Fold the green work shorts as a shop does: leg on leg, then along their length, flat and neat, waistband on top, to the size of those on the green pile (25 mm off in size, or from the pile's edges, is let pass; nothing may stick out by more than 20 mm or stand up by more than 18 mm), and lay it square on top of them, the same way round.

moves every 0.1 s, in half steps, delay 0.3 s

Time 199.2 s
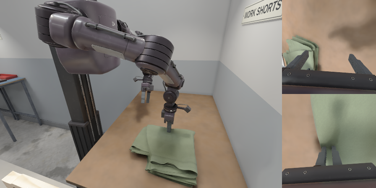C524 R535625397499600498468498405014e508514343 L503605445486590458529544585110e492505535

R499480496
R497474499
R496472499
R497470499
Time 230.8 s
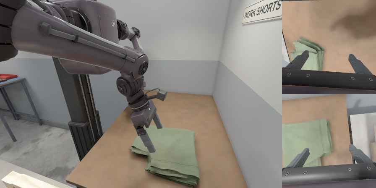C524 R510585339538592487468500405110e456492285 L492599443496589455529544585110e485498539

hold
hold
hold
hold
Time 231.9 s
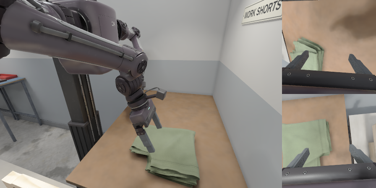C524 R510584338538592487468500405110e453492284 L492599443496589455529544585110e485498539

done
